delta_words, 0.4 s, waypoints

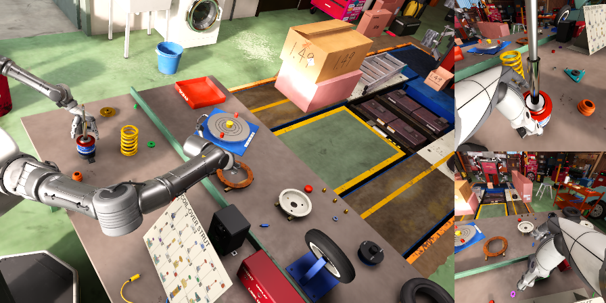R 164 933 915, -7 87 49, 100 4 6, 104, tips 9 -10 133, 25 112 135, 7 113 135, -11 113 131. L -434 1259 1283, 9 87 -49, -98 -1 -19, 65, tips 10 4 134, 16 -106 136, 7 -47 80, -11 -44 71. Base. Camera 2171, 15 68 72, 98 -21 0

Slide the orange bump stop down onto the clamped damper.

R right 0 L left 45 up 32 away 16 close 7t501494500i500506500m500500500r500500500 B500499501
